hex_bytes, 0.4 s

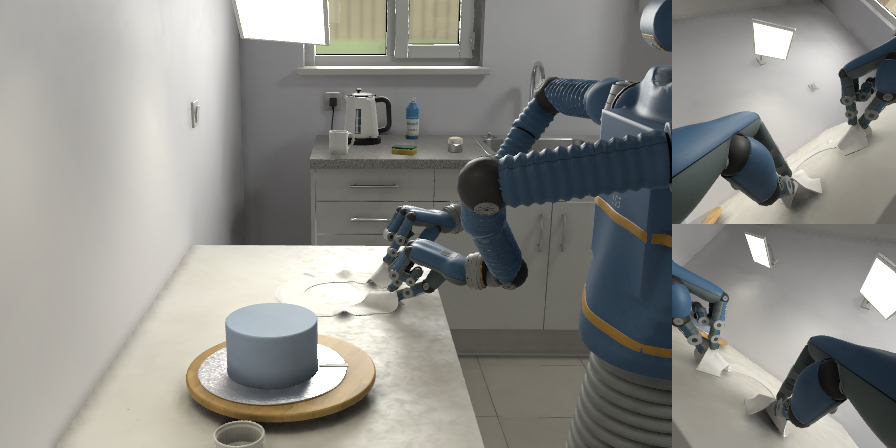R 157 700 2172, -65 71 -27, -65 -71 -27, 0, tips 26 58 199, 31 82 200, 11 72 101, -19 69 90. L 152 700 1918, -64 71 30, 64 71 -30, 0, tips 26 -55 199, 31 -79 199, 11 -72 101, -18 -69 91. Camera 765, 0 27 96, 100 0 0

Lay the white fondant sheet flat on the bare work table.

8B476E81B800800800FFF8008008008008008008008008008008008008C989B81C7DF80E7F1FFF800800800800800800800800800800800800
